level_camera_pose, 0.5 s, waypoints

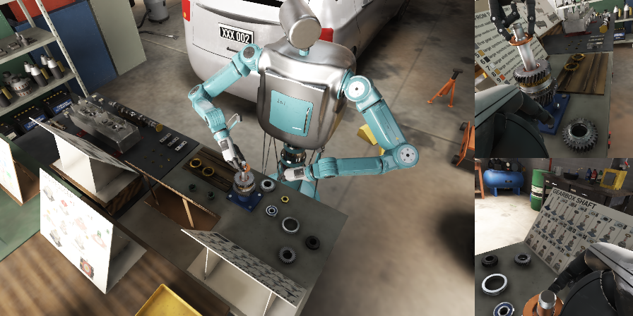R -14 871 757, 53 85 -5, -9 0 -100, 20, tips 15 22 124, 15 70 126, 6 45 63. L 187 973 768, -5 89 46, 99 0 10, 59, tips 15 5 125, 15 -94 127, 6 -44 74. Base. Camera 1105, -3 74 68, 100 4 0
R496718439553585495491500400020t500500500i500500500m500500500 L547743442495589546599500510059t500500500i500500500m500500500 B500500500

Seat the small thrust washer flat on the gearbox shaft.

R497718439553585495491500400005t501517496i503484495 Li500496498
